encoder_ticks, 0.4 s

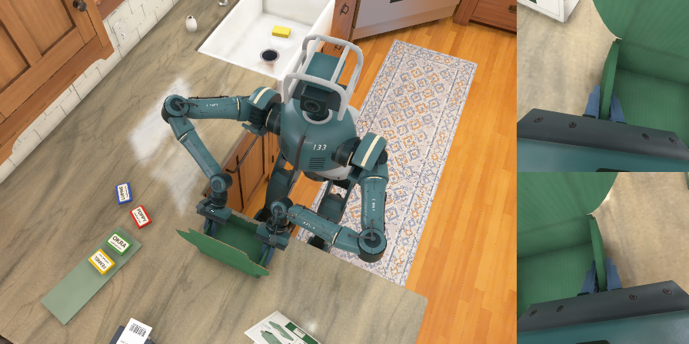R joints 116 43 -125 122 -125 56 -94, 503 -159 29, 63 7 -78, 11 -99 0, 13. L joints 90 27 -94 117 51 -91 98, 477 62 26, 61 5 -79, 10 -99 1, 12. Torso joints 346. Base. Camera 916 343 1402, -45 -30 -84, -53 85 -2
3370,2539,627,3435,631,2691,979,13,3072,2350,975,3382,2623,1018,3163,12,346,0,0,2048

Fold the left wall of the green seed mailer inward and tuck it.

3449,2564,642,3460,717,2712,933,32,3133,2355,1010,3407,2681,975,3152,31,347,0,0,2048
